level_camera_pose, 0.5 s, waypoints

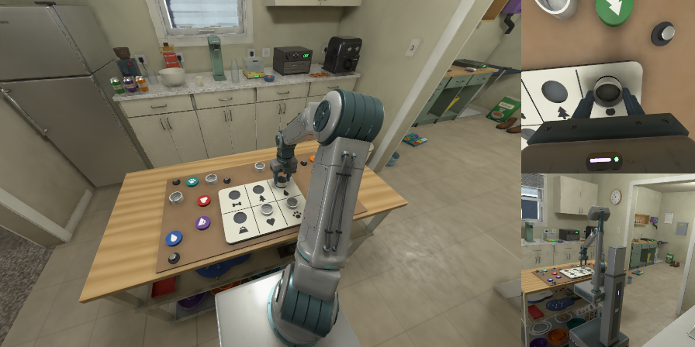R 101 589 577, 0 100 -1, 96 0 28, 52. Base. Camera 651, 0 69 72, 100 0 0
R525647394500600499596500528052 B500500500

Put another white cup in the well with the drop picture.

R525651394500600499596500528043
